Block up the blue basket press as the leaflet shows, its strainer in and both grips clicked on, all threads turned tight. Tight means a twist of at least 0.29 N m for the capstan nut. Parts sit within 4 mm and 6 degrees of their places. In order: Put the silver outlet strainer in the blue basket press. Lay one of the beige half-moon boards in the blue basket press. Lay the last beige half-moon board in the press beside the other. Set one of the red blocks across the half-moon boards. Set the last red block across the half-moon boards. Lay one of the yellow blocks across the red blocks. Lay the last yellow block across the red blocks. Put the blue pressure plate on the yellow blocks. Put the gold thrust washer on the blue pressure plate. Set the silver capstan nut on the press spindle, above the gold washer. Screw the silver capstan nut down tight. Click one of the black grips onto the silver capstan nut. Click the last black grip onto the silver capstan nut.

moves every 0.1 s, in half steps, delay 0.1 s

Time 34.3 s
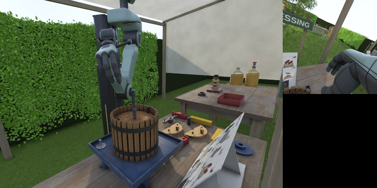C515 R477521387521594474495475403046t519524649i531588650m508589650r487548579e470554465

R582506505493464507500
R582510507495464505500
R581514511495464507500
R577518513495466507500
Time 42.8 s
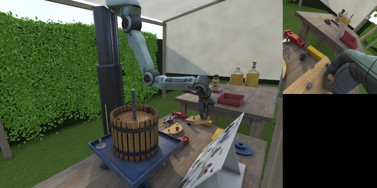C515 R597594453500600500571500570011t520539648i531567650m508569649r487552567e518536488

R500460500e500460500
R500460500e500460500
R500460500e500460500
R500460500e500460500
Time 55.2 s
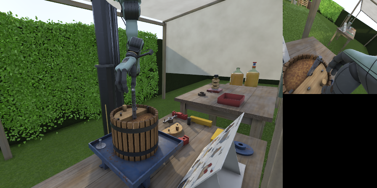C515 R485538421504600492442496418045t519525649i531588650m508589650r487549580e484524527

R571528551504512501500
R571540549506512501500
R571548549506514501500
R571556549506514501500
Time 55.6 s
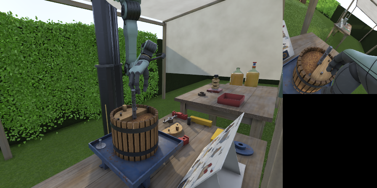C515 R500545432502600494435497424046t519524649i531589650m508589650r487549580e480524531

R573562549506514501500
R573564549506512501500
R571566547506510499500
R570568545506508497500
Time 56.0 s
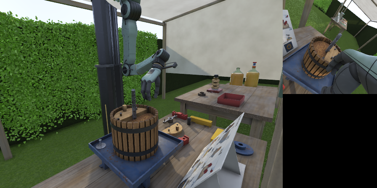C515 R514556442500600497428497430046t519524649i531589650m508589650r487549580e477524529

R570570545
R570570545
R571570547502502500500
R570570545
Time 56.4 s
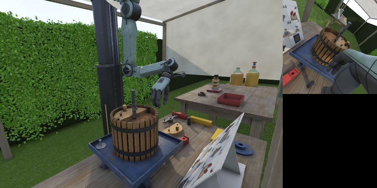C515 R531573453500600498425499433046t519524649i531589650m508589650r487549580e478524524

R572570543504502499500
R572570543
R570566541
R563562536
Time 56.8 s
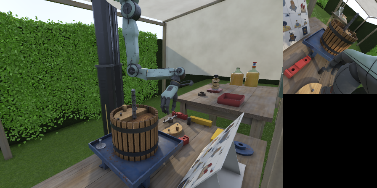C515 R547589463499600499424498435046t519524649i531589650m508589650r487549580e487525519

R549552526502502498500
R531540515
R515520506
hold
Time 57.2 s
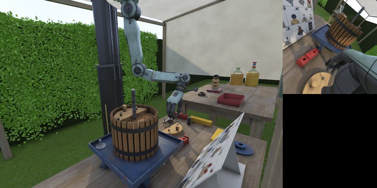C515 R556599468499600499424499435046t519524649i531589650m508589650r487549580e496524516

hold
hold
R501522496
R505544493500498500500
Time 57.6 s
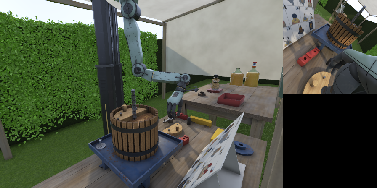C515 R556599468500600500424500435046t519524649i531589650m508589650r487549580e497524516

R507556491
R507558491
R509556490
R507552491t500502500i500498500m500499500
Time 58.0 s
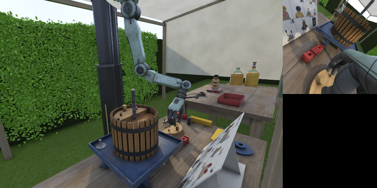C515 R558610466500600500424499435046t519524649i531589650m508589650r487549580e502523514

R507540493t500505500i500495500m500495500
R503528495
R502514498t500504500i500495500m500495500
Ri500499500m500499500
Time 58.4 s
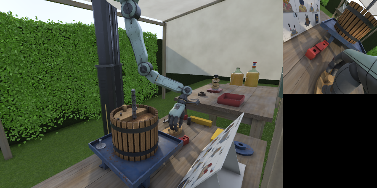C515 R559620464500600500424499435037t519528649i531584650m508584650r487549580e508522512

Rt501512498i499494499m500495499r500500498
Rt500501500i500498500m500498500r500500501
Rt500502500i500496500m500496500r500500501
Rt500496501i500497501m500496501
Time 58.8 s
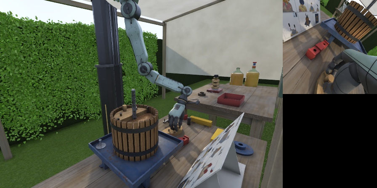C515 R559620464500600500424500435028t520534648i531580650m508581649r487549579e508522512

Ri500496500
Ri500495500m500495500
Rt500499500i500494500m500495500
Ri500495500m500495500
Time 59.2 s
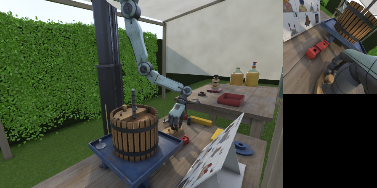C515 R559620464500600500424500435025t520531649i531575650m508575650r487549580e508522512

Ri500495500m500495500
Ri500494500m500495500
Ri500494500m500495500
Ri500500499m500494500
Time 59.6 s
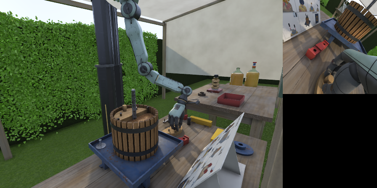C515 R559620464500600500424500435019t520531649i531569650m508569650r487549580e508522512

Rm500494499
Rt500506499i499496499m500497498r500500499
Rt501517496i498490498m499494496r500500497
Rt501518496r500500496
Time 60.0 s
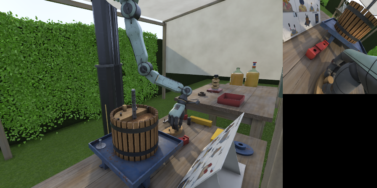C515 R559620464500600500424500435017t520531649i531568649m508565650r487549580e508522512

Rt501517496i499492497
Rt502520495i498490496m500493497r500500497
Rt502522494i498488496m500491496r500500497
Rr500500497
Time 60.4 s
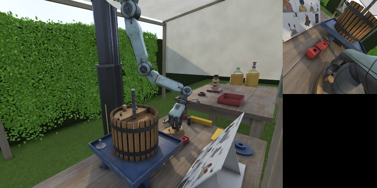C515 R559620464500600500424500435012t520534648i531565650m508565649r487549575e508522512

R500496498i497489495r500500497
R501474492t502522493r500501497
R499446482
R499424470500498500500r500501497
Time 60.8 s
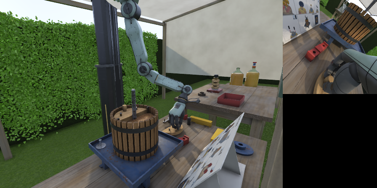C515 R559618464500600500424500435012t520534648i531565650m508565650r487549572e507522512

R497412460t502522493i497487495m499490495r500501497
R498410454500498500500t502525491i497485494m499488493
R500412449500498502500t503528490i497484494m499487493r500501498
R503412447500498502500t503530489i496483493m499486492r500501499
